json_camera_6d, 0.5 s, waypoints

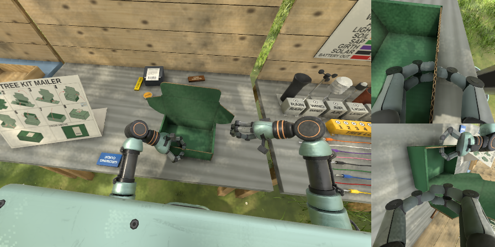R 185 37 579, -72 10 69, -64 -49 -60, 0, tips 0 -6 129, 12 3 130, -12 3 130. L -8 129 661, 75 44 50, -11 83 -55, 0, tips 0 11 130, 12 -4 129, -12 -5 128. Base. Head 7 56. Camera 660, 0 -56 -83
{"right": {"position": [0.185, 0.037, 0.579], "rotation": [-0.274, 0.868, -0.415, -0.639, -0.486, -0.596], "gripper": 0.000, "thumb": [0.000, -0.006, 0.129], "index": [0.012, 0.003, 0.130], "middle": [-0.012, 0.003, 0.130]}, "left": {"position": [-0.008, 0.129, 0.661], "rotation": [0.656, -0.355, -0.667, -0.114, 0.826, -0.552], "gripper": 0.000, "thumb": [0.000, 0.011, 0.130], "index": [0.012, -0.004, 0.129], "middle": [-0.012, -0.005, 0.128]}, "base": [0.000, 0.000, 0.000], "head": [0.120, 0.980]}

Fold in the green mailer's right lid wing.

{"right": {"position": [0.185, 0.037, 0.579], "rotation": [-0.274, 0.868, -0.415, -0.639, -0.487, -0.596], "gripper": 0.000, "thumb": [0.000, -0.005, 0.128], "index": [0.012, 0.003, 0.130], "middle": [-0.012, 0.002, 0.130]}, "left": {"position": [0.017, 0.135, 0.663], "rotation": [0.614, -0.384, -0.689, -0.103, 0.827, -0.553], "gripper": 0.000, "thumb": [0.000, -0.003, 0.120], "index": [0.012, 0.006, 0.124], "middle": [-0.012, 0.006, 0.122]}, "base": [0.000, 0.000, 0.000], "head": [0.118, 0.980]}
